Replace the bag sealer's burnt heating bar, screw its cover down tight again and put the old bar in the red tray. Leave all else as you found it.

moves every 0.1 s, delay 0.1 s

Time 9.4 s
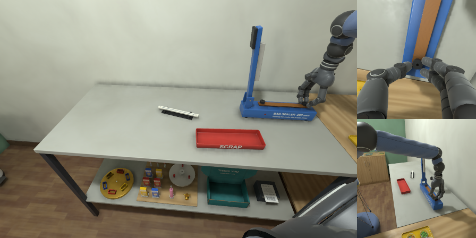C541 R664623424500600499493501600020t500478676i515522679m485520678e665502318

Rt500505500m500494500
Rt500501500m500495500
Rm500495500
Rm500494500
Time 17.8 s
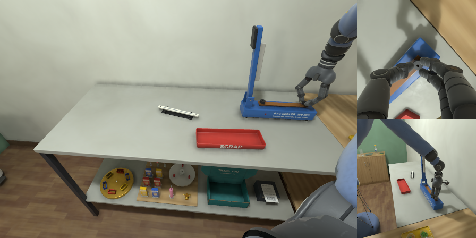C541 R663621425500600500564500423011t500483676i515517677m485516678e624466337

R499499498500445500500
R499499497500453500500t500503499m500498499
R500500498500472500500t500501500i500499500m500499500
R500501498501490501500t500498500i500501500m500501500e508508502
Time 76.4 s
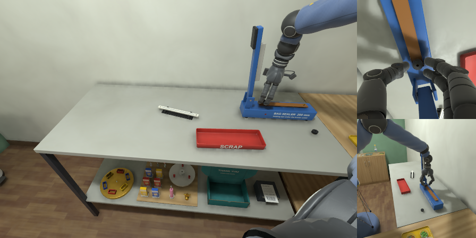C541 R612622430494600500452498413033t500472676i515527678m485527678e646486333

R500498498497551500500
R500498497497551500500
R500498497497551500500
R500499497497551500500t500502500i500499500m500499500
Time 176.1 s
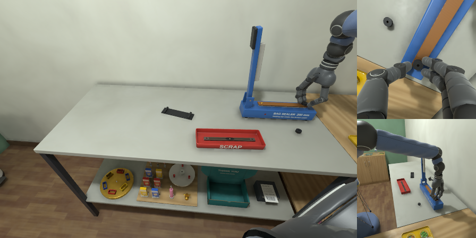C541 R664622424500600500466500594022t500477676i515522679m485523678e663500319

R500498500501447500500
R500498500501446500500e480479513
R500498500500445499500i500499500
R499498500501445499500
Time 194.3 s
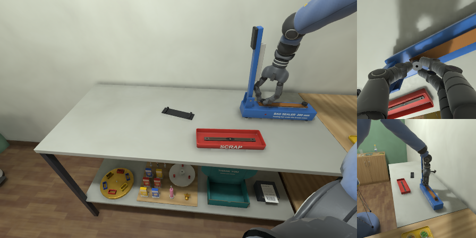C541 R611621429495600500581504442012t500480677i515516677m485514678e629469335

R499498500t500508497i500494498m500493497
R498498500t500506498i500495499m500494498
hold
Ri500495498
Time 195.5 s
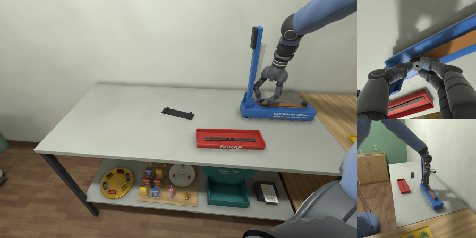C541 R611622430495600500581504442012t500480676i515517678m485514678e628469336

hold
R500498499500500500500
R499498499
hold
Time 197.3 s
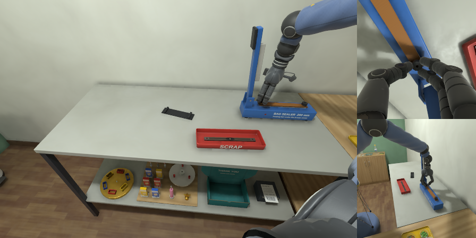C541 R612622430495600501440498420012t500480676i515516677m485514678e649490333

R499499498497551501500
R500499497497551501500e509520503
R499499497497550500500
R499499497497550500500
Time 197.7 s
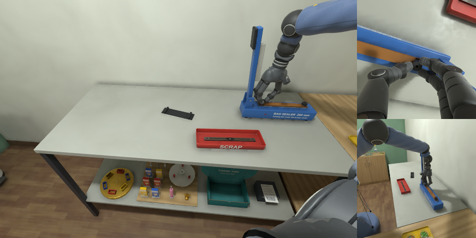C541 R612622430495600501400495493012t500480676i515516677m485514678e654498332

R499499496497551501500
R499499496497551501500
R498499496497551501500
R498499497497539500500
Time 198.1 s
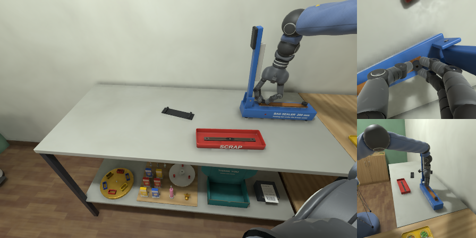C541 R612622429495600500423496563012t500480676i515516678m485514678e658505332

R498498497498519500500e498500503
R498497497e495492502
R498496497e495490501
Re496492501
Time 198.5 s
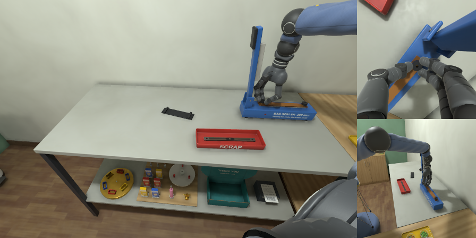C541 R612622429495600500450498587012t500480676i515516678m485514678e658506332

R498496497e498497501
Re498498501
hold
hold
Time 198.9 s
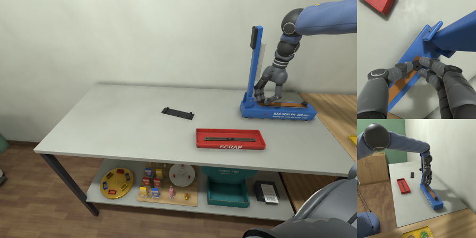C541 R612622429495600500450498587012t500480676i515516678m485514678e657504332

R499498498500500500500
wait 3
R500498499500500500500
hold
hold
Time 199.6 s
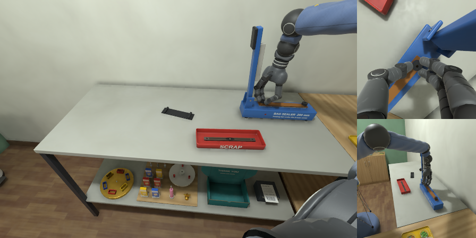C541 R612622429496600500451498587012t500480676i515516678m485514678e657504332

hold
R499497497500503501500t500506498i500494498m500493497
R498497497500505501500t500502499i500498499m500498499
R498497497500501500500t500499500i500501500m500501500
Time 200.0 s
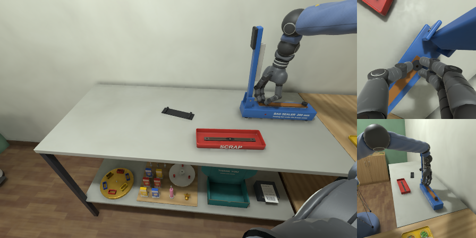C541 R612622429495600500453498588012t500480676i515516678m485514678e657504332

R498497497500492500500t500498500i500502500m500502500
R498497498501474500500t500496500i500503500m500503500
R499497499503458500500t500495500i500505500m500505500
R499497499503450500500t500494501i500508500m500511500
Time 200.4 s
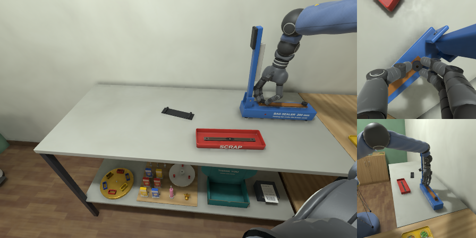C541 R612622429495600500433497574019t500477676i515519678m485518678e656503332

R500498499503449500500t500497500m500512499
R500499500503449499500t500498500m500508499
R500498500503450499500t500499500m500502500
R499498500503450500500m500500501
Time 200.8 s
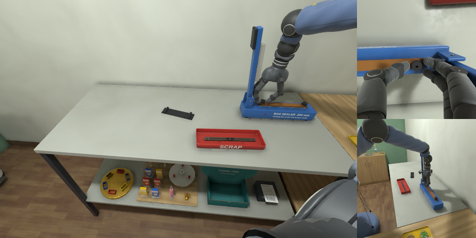C541 R612622430495600500400495508031t500473676i515526678m485527677e652495332

R499498500503449500500e484481505
R499498500503449499500
R499497499503448499500
R499498499503447500500
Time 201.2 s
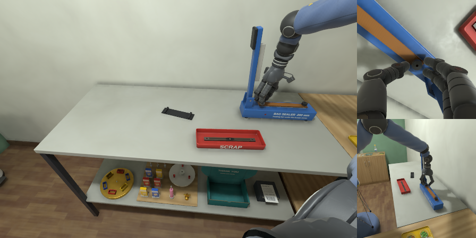C541 R612622430496600500422497437031t500472676i515526678m485526678e646486334

R499498499503447500500
R498498499503448500500
R498498499504447500500i500499500m500499500
R498498499504447500500t500504500i500495500m500494500
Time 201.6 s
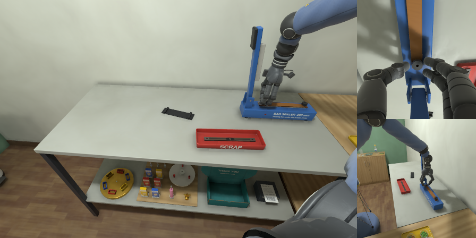C541 R611622430495600500490500400031t500472676i515526678m485526678e638477335

R499498498503447500500e476484508
R499499498503447499500t500504500i500495500m500494500
R498499498503448499500t500504500i500495500m500494500
R499498498503462500500t500504500i500495500m500494500
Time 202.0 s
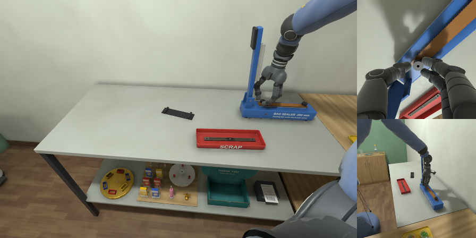C541 R611622430495600501564504424022t500476676i515522678m485520678e627469337

R500498498501482501500t500504501i500499500m500494500
R500498499t500504500m500500499
Rt500501500i500497499m500498499
Rt500504498i500493498m500494498
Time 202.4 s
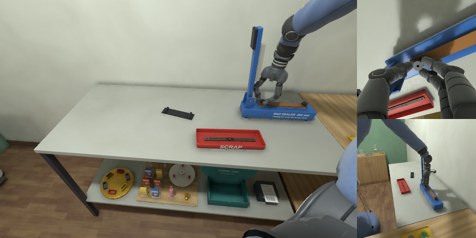C541 R611622430494600500582505443017t500480677i515521679m485517679e623466338

R500498499500514500500t500508497i500489497m500490497
R500498500499535500500t500509496i500489496
R501498500498549500500t500510496m500490496
R501498500497554500500i500490497m500491497
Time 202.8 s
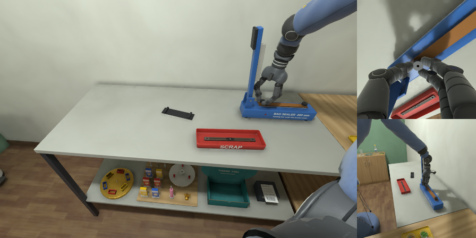C541 R611622430494600501566504425014t500481676i515519678m485515678e627468337

R501498499497554500500
R501498499497554500500e520522501
R501498499497554500500
R501498498497553500500
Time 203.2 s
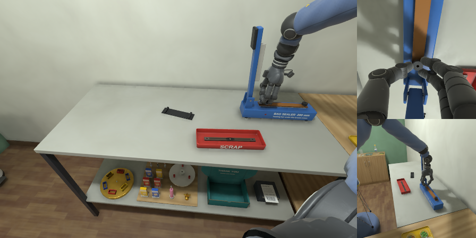C541 R612622430495600501483500402013t500481676i515518678m485515678e637476335

R501498498497553501500
R501498497497553501500
R500498497497552500500
R499498497497551500500
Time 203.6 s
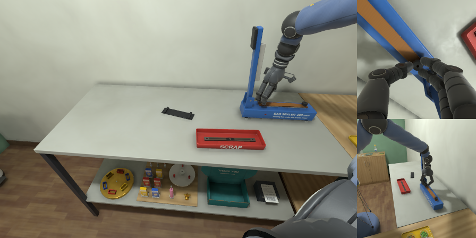C541 R612622430495600501418496443013t500481676i515518678m485515678e646486333

R499498496497550500500e511521503
R499498496497550501500e510519502
R499498496497550501500e510521503
R499498496497550501500
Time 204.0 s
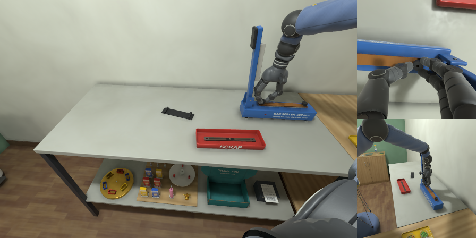C541 R612622430495600501401495515013t500481676i515518679m485514678e652494332

R498498497497551501500
R497498497497551501500
R497498497497545501500t500507498i500494498m500495498
R498498498498527500500t500502500i500499500m500499500
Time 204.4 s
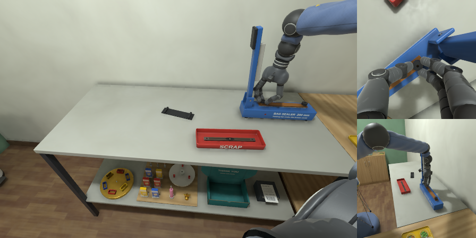C541 R612622429495600500438496578013t500481676i515518679m485514678e657503331

R498497498499510500500t500499500i500501500m500501500
R498497498500500500500t500498500i500502500m500502500
R498497498501491500500t500497499i500503499m500503499
R499497499502472500500t500495500i500506500m500507500
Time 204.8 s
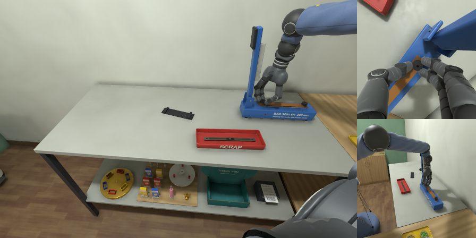C541 R612622429495600500450498587017t500479676i515520679m485517679e658505332

R499498499502456500500t500493500i500507499m500512499
R499498499502450500500t500495501m500512500
R500498500503449500500m500506500
R500498501503449500500i500501500m500501500
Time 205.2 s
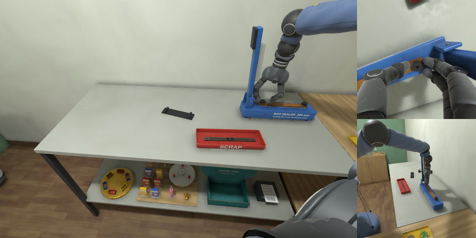C541 R612622429495600500409496541032t500472677i515527678m485528678e655500332

R500498500503449499500m500498500e485480505
R499498499503450499500
R498497500503450500500
R499498500503449500500
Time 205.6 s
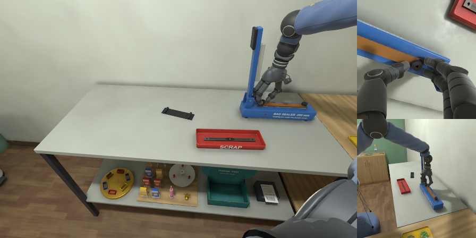C541 R612622430496600500406496467032t500472677i515527678m485527678e649491333

R499498499503448500500
R499498499504447500500e481481505
R498498499504447500500
R498498499503448499500
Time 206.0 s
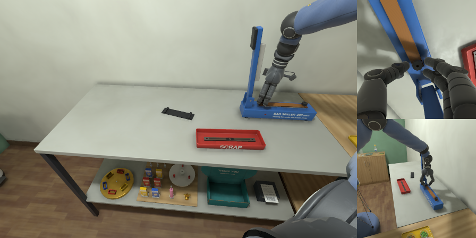C541 R612622430495600500457498410032t500472677i515527678m485527678e642482334

R499498499503448499500t500503500i500497500m500498500
R499498499503447500500t500506500i500495500m500495500
R498498498503447500500i500495500
R498499498503447500500t500506500i500495500m500495500
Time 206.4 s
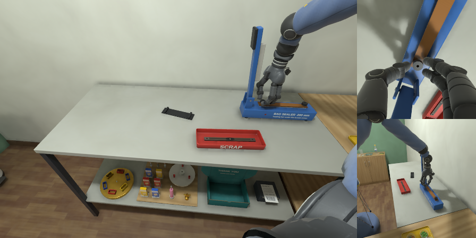C541 R611622430495600500534502406026t500476677i515524678m485524678e633473336

R499499498503449500500t500506500i500495500m500495500
R499498498502465500500t500506500i500495500m500495500
R499498498501486500500t500501500i500500499m500495500
Rt500503498i500497498m500498499
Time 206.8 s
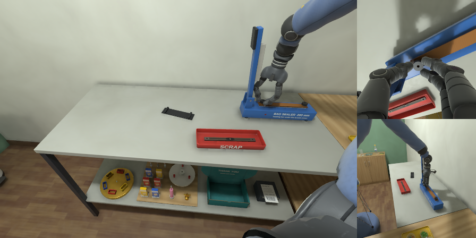C541 R611622430495600500581504442016t500481677i515521679m485519678e624466338

Rt500507496i500493497m500496498
R500498499500502500500t500509496
R500498499500518500500t500508497
R501498499499539500500i500494499
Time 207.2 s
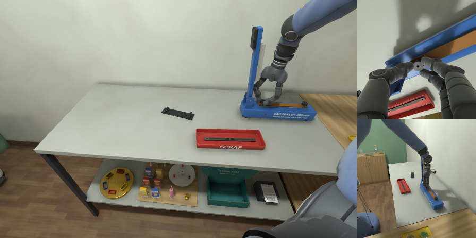C541 R611622430495600500581505441015t500482676i515520677m485519678e624466338

R501498499498550501500m500496499
R501498499497553501500t500509497i500493498m500495498e522521500
R501498499497553500500t500510497m500494498
R501498498497553500500t500511496i500492497
